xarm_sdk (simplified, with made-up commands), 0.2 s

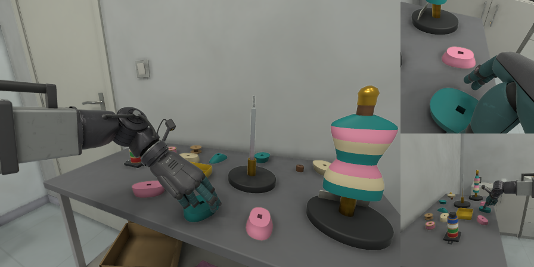R 650 -213 840, 42 -9 -91, -19 -98 1, 74, tips 15 3 122, 24 92 122, 6 92 123, -9 31 78, -18 32 70. Base. Camera 337 -430 1094, 80 54 -25, 55 -83 -4
arm.set_servo_cartesian([649.6, -212.6, 840.1, 179.5, -25.1, -10.6])
arm.set_gripper_position(678)
arm.move_thumb(15.0, 3.0, 122.2)
arm.move_index(23.9, 92.2, 122.3)
arm.move_middle(6.1, 92.2, 123.3)
arm.move_ring(-8.6, 31.1, 77.9)
arm.move_little(-18.5, 32.5, 70.0)
base.move(0.0, 0.0, 0.0)

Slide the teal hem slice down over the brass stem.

arm.set_servo_cartesian([651.9, -212.7, 822.1, 179.8, -25.1, -10.7])
arm.set_gripper_position(596)
arm.move_thumb(15.0, 8.0, 122.2)
arm.move_index(23.9, 87.2, 123.3)
arm.move_middle(6.1, 88.2, 123.3)
arm.move_ring(-8.4, 30.9, 76.9)
arm.move_little(-17.8, 33.0, 69.6)
